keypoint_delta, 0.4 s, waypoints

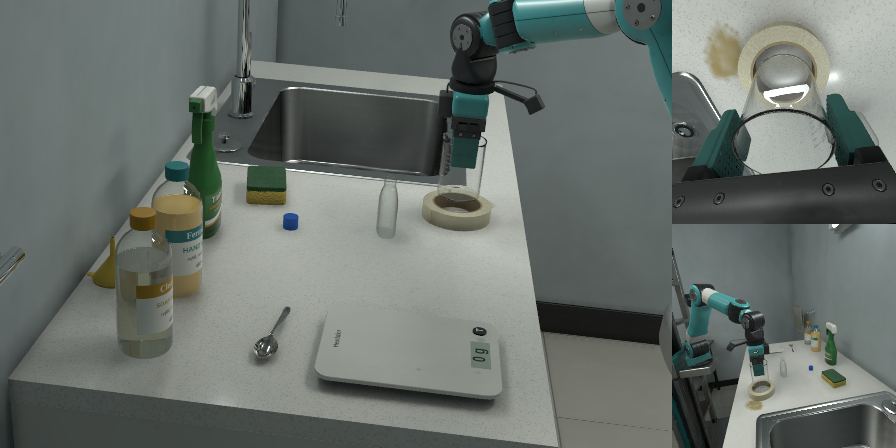R 240 532 1457, 0 100 0, -11 0 -99, 70. Camera 647, 3 42 91, 100 -7 0

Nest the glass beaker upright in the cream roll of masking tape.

R501506500499501490501501510
